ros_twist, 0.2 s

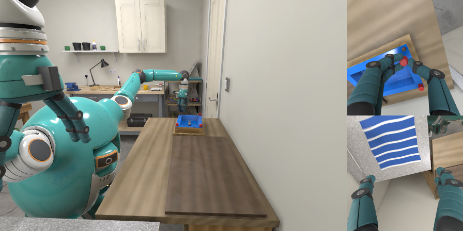R 300 -366 311, 0 0 -100, 0 100 0, 126, tips 0 -75 146, 12 74 147, -12 74 147. L 305 664 97, -1 -4 -100, 32 95 -5, 6, tips 0 12 145, 12 -12 146, -12 -10 146. Base. Camera 557 -568 454, -24 92 -30, 97 25 0

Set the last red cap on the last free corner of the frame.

right_twist: {linear: {x: 0.000, y: 0.000, z: 0.000}, angular: {x: 0.00, y: 0.00, z: 0.00}}
right_gripper: {position: 0.126}
right_thumb: {thumb_x: 0.000, thumb_y: 0.000, thumb_z: 0.000}
right_index: {index_x: 0.000, index_y: 0.000, index_z: 0.000}
right_middle: {middle_x: 0.000, middle_y: 0.000, middle_z: 0.000}
left_twist: {linear: {x: -0.020, y: 0.003, z: -0.007}, angular: {x: -0.04, y: 0.02, z: 0.00}}
left_gripper: {position: 0.000}
left_thumb: {thumb_x: 0.000, thumb_y: 0.000, thumb_z: 0.000}
left_index: {index_x: 0.000, index_y: 0.000, index_z: 0.000}
left_middle: {middle_x: 0.000, middle_y: 0.000, middle_z: 0.000}
cmd_vel: {linear: {x: 0.000, y: 0.000}, angular: {z: 0.00}}
